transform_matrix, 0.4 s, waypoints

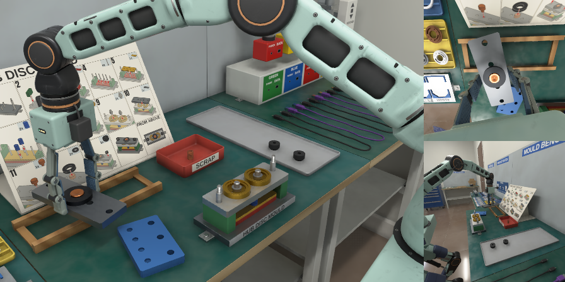R 619 259 84, -1 1 -100, 13 -99 -1, 70. Base. Camera -21 633 561, 56 -69 -46, -77 -63 0
matrix: 0.992 0.126 -0.005 0.619 0.126 -0.992 0.006 0.259 -0.005 -0.006 -1.000 0.084; gripper: 0.070
base: 0.000 0.000 0.000

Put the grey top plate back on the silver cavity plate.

matrix: 0.843 0.537 -0.006 0.550 0.538 -0.843 0.004 0.184 -0.003 -0.007 -1.000 0.128; gripper: 0.060
